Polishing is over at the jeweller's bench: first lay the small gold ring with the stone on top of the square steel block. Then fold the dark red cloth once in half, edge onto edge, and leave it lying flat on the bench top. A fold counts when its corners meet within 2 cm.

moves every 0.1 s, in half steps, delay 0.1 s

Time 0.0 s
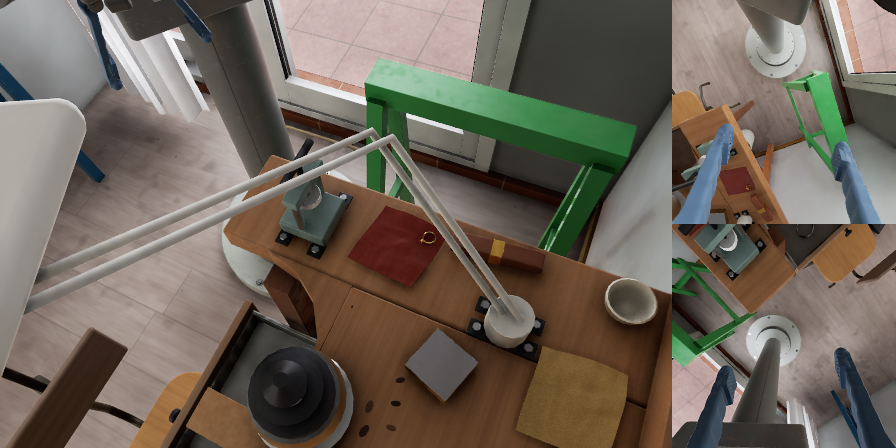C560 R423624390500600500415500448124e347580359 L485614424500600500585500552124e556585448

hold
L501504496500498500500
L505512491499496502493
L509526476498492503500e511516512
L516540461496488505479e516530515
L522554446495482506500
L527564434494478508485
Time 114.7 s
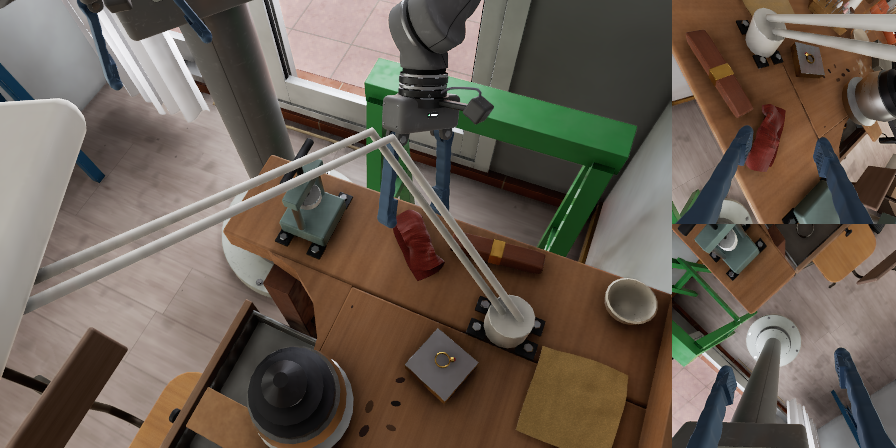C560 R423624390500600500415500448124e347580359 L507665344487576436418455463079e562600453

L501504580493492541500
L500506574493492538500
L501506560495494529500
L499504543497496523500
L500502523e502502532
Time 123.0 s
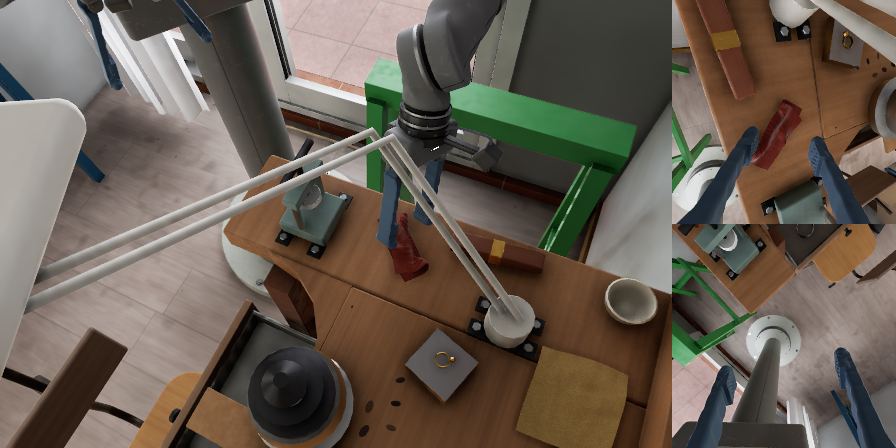C560 R423624390500600500415500448124e347580359 L504669339485591462427464442065e553596436

L499500492474530472500
L498498493474530472500
L498498493476528473500
L498498493479526475500
L499500494483522479500
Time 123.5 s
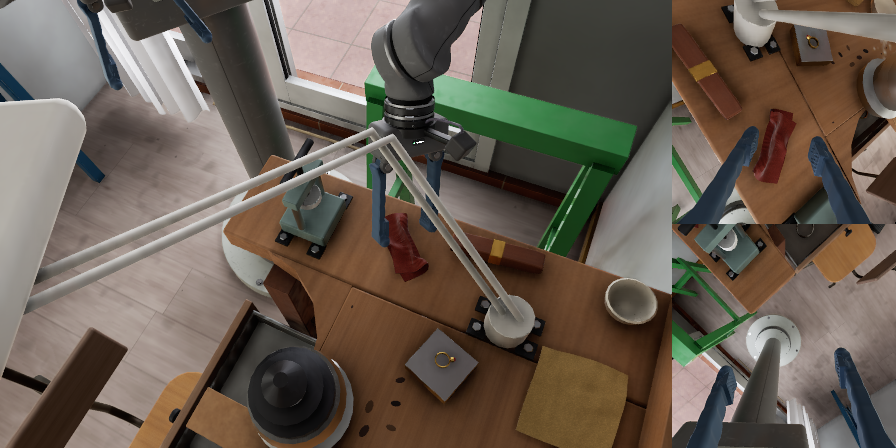C560 R423624390500600500415500448124e347580359 L504669338494585448411472465065e554595438

L500500497488516486500
hold
hold
L500500500498500499500
hold
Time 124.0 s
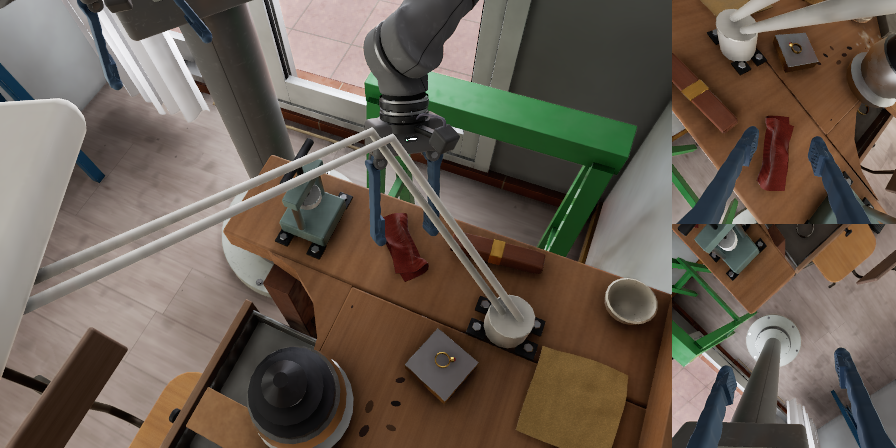C560 R423624390500600500415500448124e347580359 L504669337496581442405479477065e554595440

hold
hold
L503504490496498499476
L507506478488496498460
L513512464479494494460
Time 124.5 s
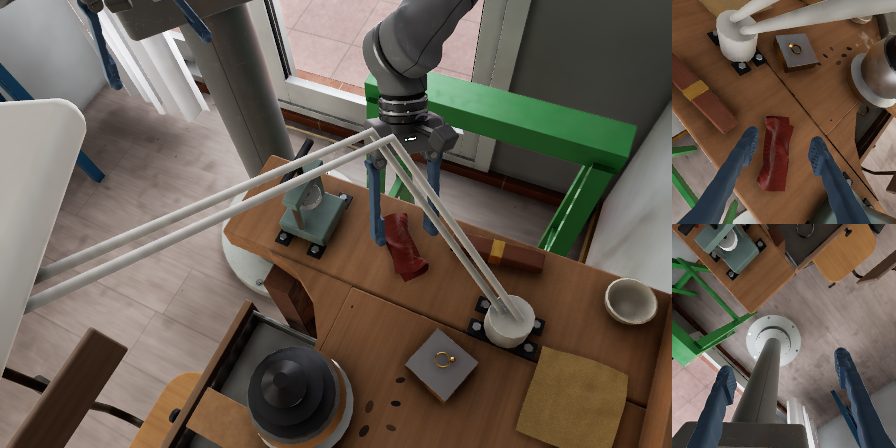C560 R423624390500600500415500448124e347579359 L504669337497581441405479477065e554595439

L514518457476492489460
L511520460477494487500e490522477
L508520468482494483475
L505518481486498479500
L500520490492498475500
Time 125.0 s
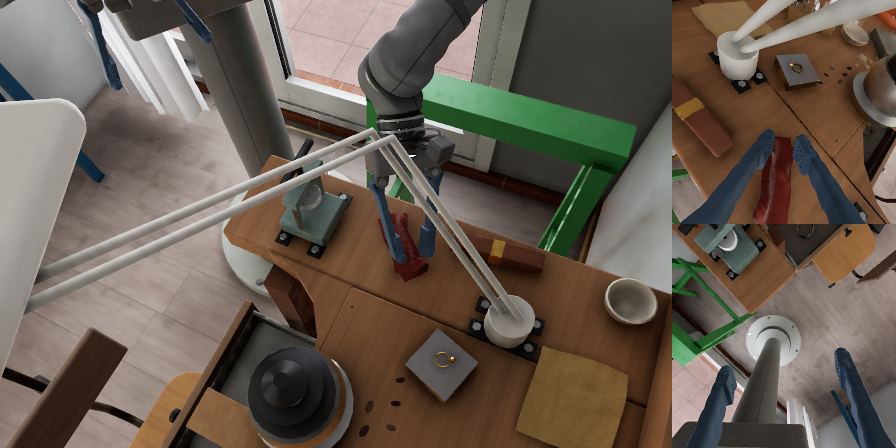C560 R423624390500600500415500448124e347579359 L506672329505572431405482475025e553599436

L500520497497498475500
L498520499500500477500
L500518500502500481500
L502516501503500487500
L500510500
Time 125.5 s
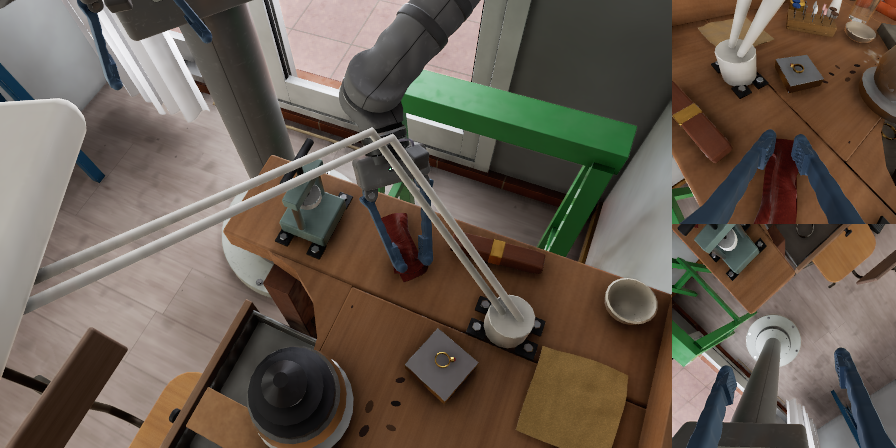C560 R423624390500600500415500448124e347579359 L506676328517568429403497475022e549600430

hold
L500502500
hold
hold
hold
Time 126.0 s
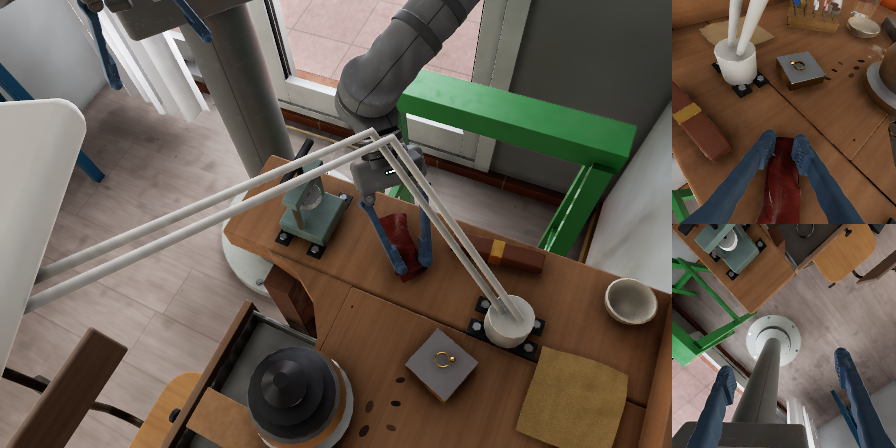C560 R423624390500600500415500448124e347579359 L506678328519568429403501475022e548600428

L500504500
L500506500500500500493
L504506501500496500500
L507506501500492500490
L509506502500486500490
L512506502500484500490
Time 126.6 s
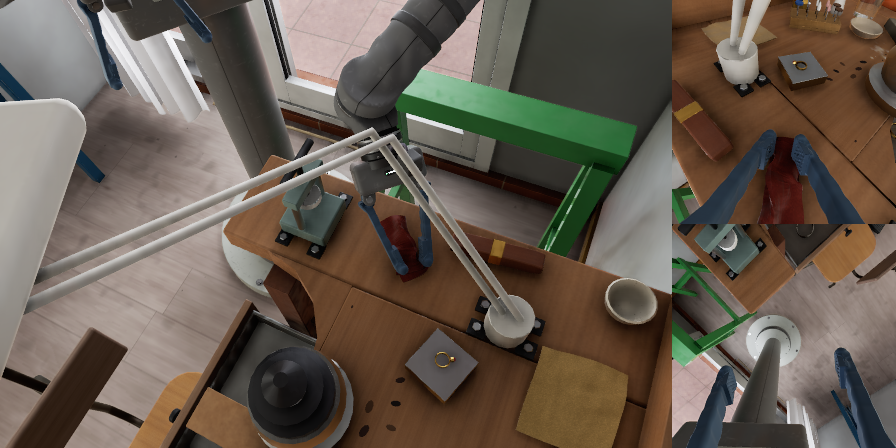C560 R422624390500600500415500448124e347580359 L507678328520568430404500473015e547600428

L509504502500488500497
hold
hold
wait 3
L503504500500504500508
L507502501500508500515
